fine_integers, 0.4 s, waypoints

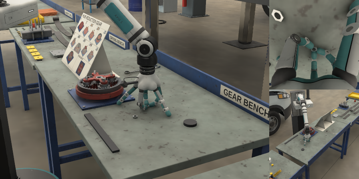R 716 -69 -1, 0 0 -100, 35 94 0, 16, tips 0 -16 132, 110 -36 131, 9 13 132, -9 13 132, -112 -36 130. Base. Camera 903 -1338 584, -17 91 -37, 98 18 -2
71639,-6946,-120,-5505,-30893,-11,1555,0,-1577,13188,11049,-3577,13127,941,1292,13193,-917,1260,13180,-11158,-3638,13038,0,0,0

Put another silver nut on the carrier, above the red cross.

71639,-6946,2880,-5507,-30896,-11,55,0,-1243,12941,10108,-3263,13905,703,985,12987,-620,958,12935,-10053,-3271,13980,84,-12,0
